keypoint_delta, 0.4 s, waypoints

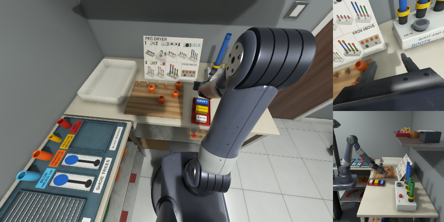R 225 523 561, 15 57 81, 98 0 -18, 71. Base. Head 0 56. Camera 643, 0 83 56, 100 0 0

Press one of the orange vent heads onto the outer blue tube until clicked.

R386528436450483491452483535
